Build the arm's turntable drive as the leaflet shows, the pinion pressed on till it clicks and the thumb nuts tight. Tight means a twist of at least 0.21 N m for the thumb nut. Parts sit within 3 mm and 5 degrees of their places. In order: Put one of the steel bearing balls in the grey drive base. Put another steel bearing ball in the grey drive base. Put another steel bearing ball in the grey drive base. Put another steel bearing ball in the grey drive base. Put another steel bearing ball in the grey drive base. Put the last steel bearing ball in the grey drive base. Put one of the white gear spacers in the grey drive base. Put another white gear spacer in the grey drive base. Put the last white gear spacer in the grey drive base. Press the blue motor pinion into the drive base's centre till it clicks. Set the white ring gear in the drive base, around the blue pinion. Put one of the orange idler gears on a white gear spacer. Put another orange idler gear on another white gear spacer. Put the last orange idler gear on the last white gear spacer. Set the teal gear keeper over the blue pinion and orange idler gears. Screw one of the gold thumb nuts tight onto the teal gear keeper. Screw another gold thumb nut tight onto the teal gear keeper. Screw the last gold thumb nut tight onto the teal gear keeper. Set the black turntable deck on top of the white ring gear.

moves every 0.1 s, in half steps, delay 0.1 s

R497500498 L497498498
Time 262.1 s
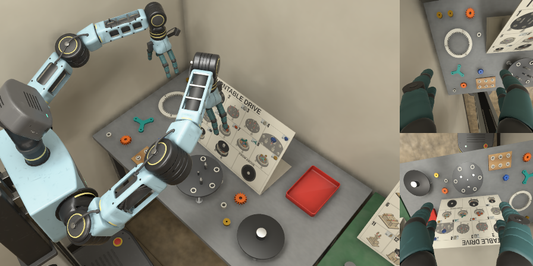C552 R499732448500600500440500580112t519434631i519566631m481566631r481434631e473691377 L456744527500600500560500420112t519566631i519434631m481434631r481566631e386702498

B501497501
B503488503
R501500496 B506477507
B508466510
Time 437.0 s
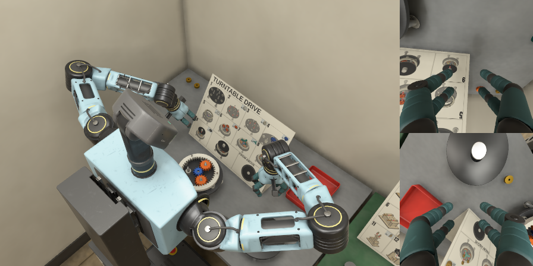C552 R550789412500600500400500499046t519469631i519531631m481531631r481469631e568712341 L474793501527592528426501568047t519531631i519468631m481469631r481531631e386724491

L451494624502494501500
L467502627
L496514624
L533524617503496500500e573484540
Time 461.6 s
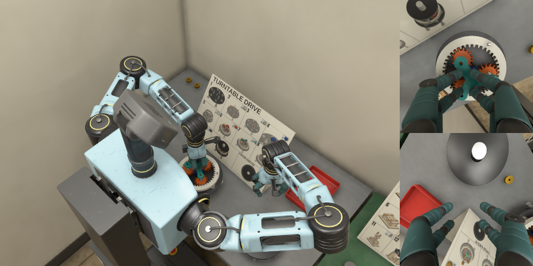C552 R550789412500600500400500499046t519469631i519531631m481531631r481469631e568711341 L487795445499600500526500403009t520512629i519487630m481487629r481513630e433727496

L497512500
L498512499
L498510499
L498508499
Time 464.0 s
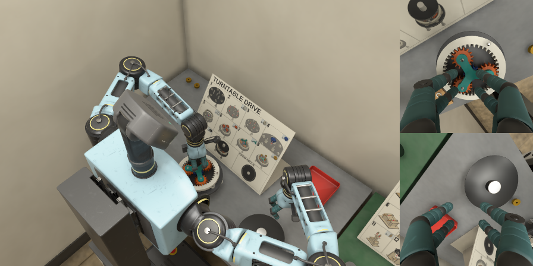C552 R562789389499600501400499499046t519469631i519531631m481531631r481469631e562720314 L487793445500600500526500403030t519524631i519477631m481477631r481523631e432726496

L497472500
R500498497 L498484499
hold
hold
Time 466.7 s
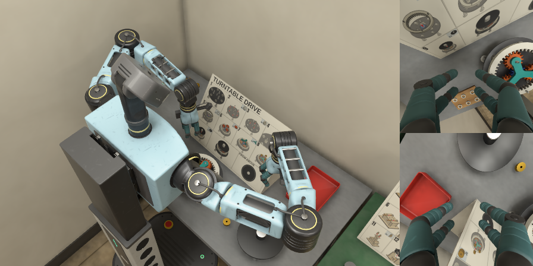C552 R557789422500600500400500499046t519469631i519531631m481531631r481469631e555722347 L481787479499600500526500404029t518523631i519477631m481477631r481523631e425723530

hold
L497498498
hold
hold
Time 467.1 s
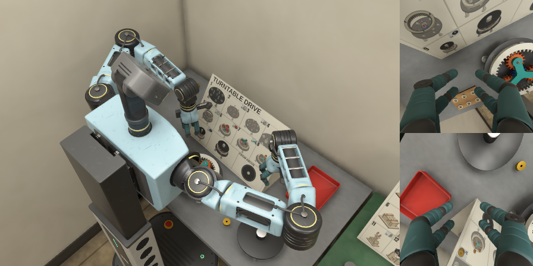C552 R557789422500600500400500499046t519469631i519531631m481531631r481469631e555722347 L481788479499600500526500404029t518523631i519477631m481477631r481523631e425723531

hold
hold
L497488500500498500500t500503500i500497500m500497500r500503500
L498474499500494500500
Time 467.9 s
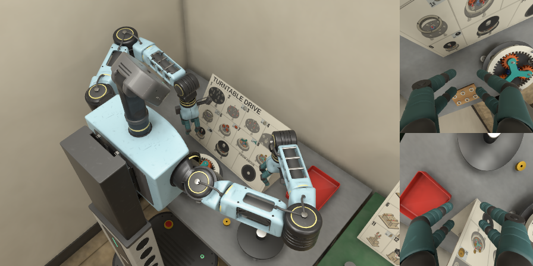C552 R557789422500600500400500499046t519469631i519531631m481531631r481469631e555722347 L481780480500600500532500405035t518526631i519475631m481474631r481526631e424720530

L527384544500468500500
L534390560500468500500
L534398577500468500500e491460493
L526406589500468500500
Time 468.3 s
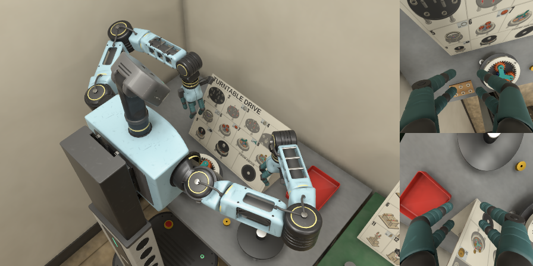C552 R557789422500600500400500499046t519469631i519531631m481531631r481469631e555722347 L486759487500600500550500413035t518526631i519474631m481474631r481526631e422711529

L513414600500468500500
L503422606501468498500
L495434616503468500500e469470494
L492450621503466500500e472472493
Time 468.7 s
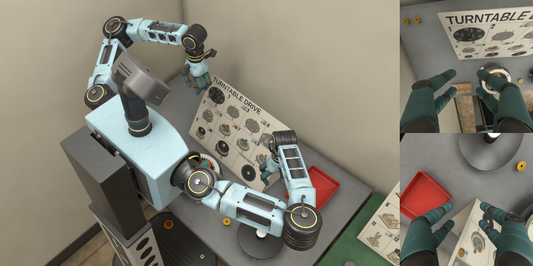C552 R557789422500600500400500499046t519469631i519531631m481531631r481469631e555722347 L490746502500600499564499423035t518526631i519474631m481474631r481526631e419708529

L493482622502468501500e480488497
L499516618502468501500e490508503
L505554611503468500500
L509580601503468500500
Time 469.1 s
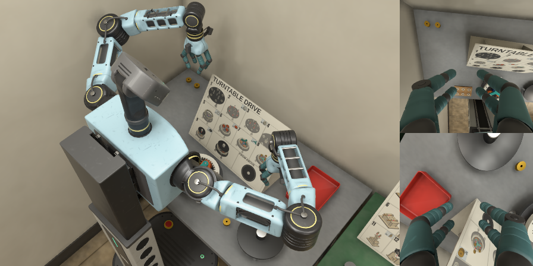C552 R557789422500600500400500499046t519469631i519531631m481531631r481469631e555722347 L490742522500600499577499436035t518526631i519474631m481474631r481526631e416705529

L510598591503468500500
L512604585503468500500
L511608583503466500500
L511608583503466500500
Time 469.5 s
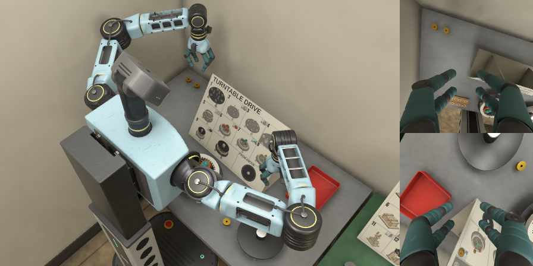C552 R557789422500600500400500499046t519469631i519531631m481531631r481469631e555722347 L492756538500600499588500452035t518526631i519474631m481474631r481526631e417711530

L507610582503466500500
L503612581504468498500
L492614578504468498500
L483614573504468498500
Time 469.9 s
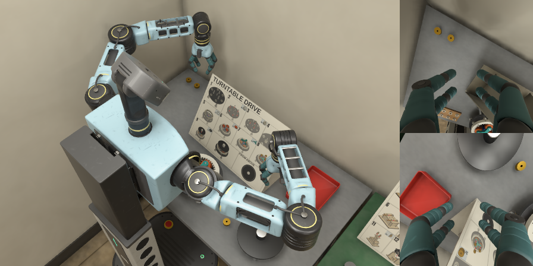C552 R557789422500600500400500499046t519469631i519531631m481531631r481469631e555722347 L494774552499600499595500470035t518526631i519474631m481474631r481526631e421719531

L471614569503468500500
L462614564503468500500
L460610558503472500500e505546497
L463604547503476500500e509540495
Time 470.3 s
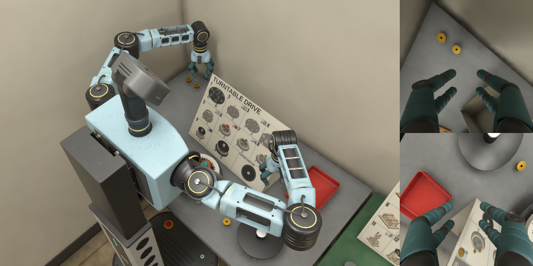C552 R557789422500600500400500499046t519469631i519531631m481531631r481469631e555722347 L491793564499600499599500488035t518526631i519474631m481474631r481526631e423728531

L473592532503484500500
L482578519
L491558508
L496540502
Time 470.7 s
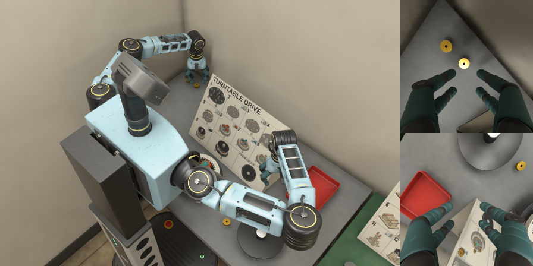C552 R557789422500600500400500499046t519469631i519531631m481531631r481469631e555722347 L487809571500600499600500500035t518526631i519474631m481474631r481526631e425734530

hold
hold
hold
hold
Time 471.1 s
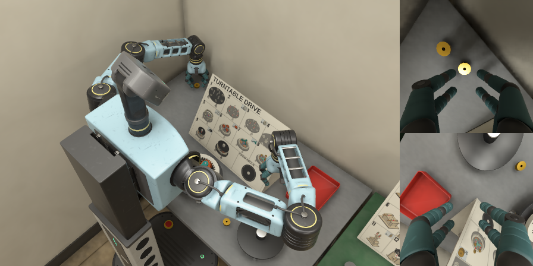C552 R557789422500600500400500499046t519469631i519531631m481531631r481469631e555722347 L487814572500600500600500500035t518526631i519474631m481474631r481526631e426737530

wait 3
L497504498
L494510498
L492520497501498498500
L492526497501496498500
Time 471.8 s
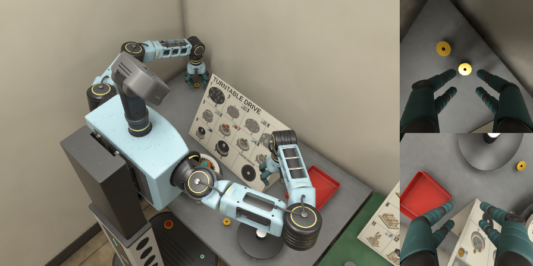C552 R557789422500600500400500499046t519469631i519531631m481531631r481469631e555722347 L486816572500600500600500500035t518526631i519474631m481474631r481526631e426737530

L495530496
L495528496
L498522496
L498514499
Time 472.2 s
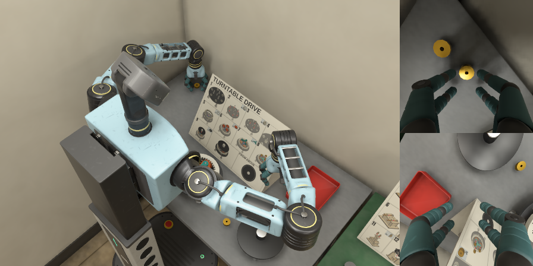C552 R557789422500600500400500499046t519469631i519531631m481531631r481469631e555722347 L485821571500600500600500501035t518526631i519474631m481474631r481526631e426739529

hold
hold
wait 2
Lt500489500i500511500m500511500r500489500
Lt500496499i500506499m500505499r500494499
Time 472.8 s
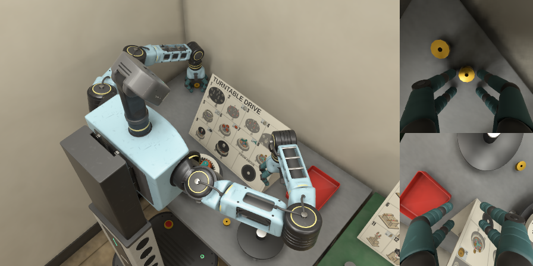C552 R557789422500600500400500499046t519469631i519531631m481531631r481469631e555722347 L486822571500600500600500501035t518526631i519474631m481474631r481526631e427740529

Lt500497500i500504500m500503500r500496500
Lm500504500r500495500
Lt500501500
hold
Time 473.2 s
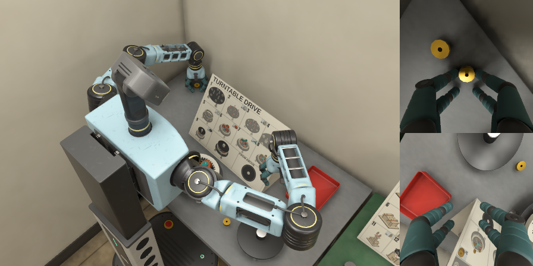C552 R557789422500600500400500499046t519469631i519531631m481531631r481469631e555722347 L486822571500600500600500501026t518521631i519479631m481480631r481519631e427740529

Lt500496499i500506498m500503499r500496498
Lt500490497i500515495m500511496r500488495
Lt500485495i500522491m500518492r500481491
Lt500485495i500522491m500517492r500483492
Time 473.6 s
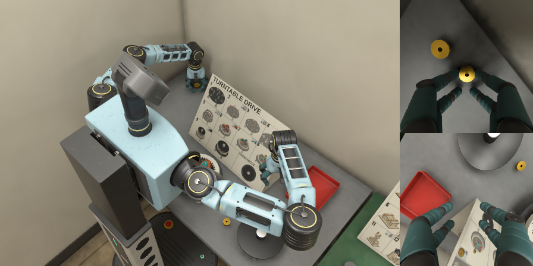C552 R557789422500600500400500499046t519469631i519531631m481531631r481469631e555722347 L486822571500600500600500501022t518520630i519482631m481489629r481509628e427740529

Lt500485495i500523491
L498496496i500523490m500511495
L498492496
L498486499
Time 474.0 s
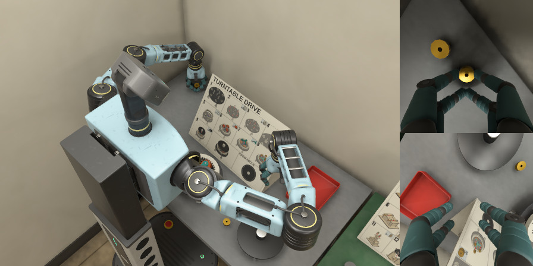C552 R557789422500600500400500499046t519469631i519531631m481531631r481469631e555722347 L486822571500600500600500501021t518519630i519482631m481493627r481505626e427740529

L498480499
L498472499
L498470499
L497472500
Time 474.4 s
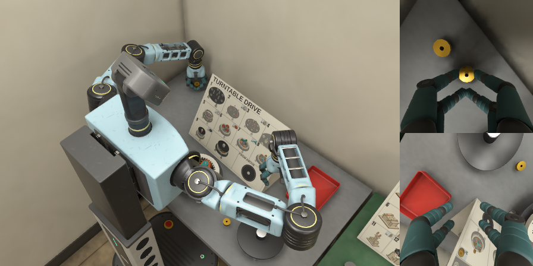C552 R557789422500600500400500499046t519469631i519531631m481531631r481469631e555722347 L486819571500600500600500501021t518519630i519482631m481493627r481505626e425738530

L498480499
hold
L498494499
hold
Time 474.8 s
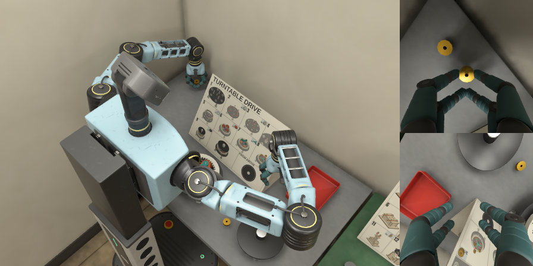C552 R557789422500600500400500499046t519469631i519531631m481531631r481469631e555722347 L486816571500600500600500501021t518519630i519482631m481493627r481505626e425737530

hold
L498488496500502500500
L501474493500506500500
L504450482500514500500
L509428469500520500500e484462508
